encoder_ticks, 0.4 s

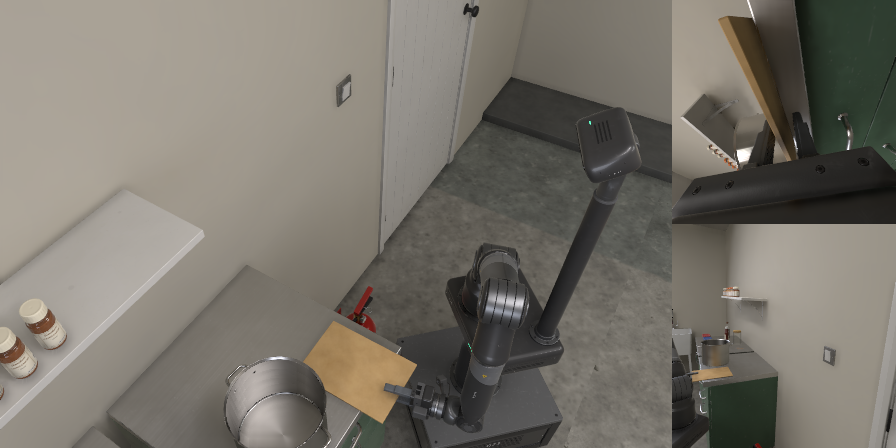R joints -62 46 -1 127 -87 90 83, 440 252 0, 86 -51 -1, -1 0 -100, 26. Camera 688 934 1453, -12 -67 -73, -98 20 -3
1341,2570,2041,3495,1053,3067,2991,26

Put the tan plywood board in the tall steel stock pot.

1341,2570,2041,3495,1053,3067,2991,0
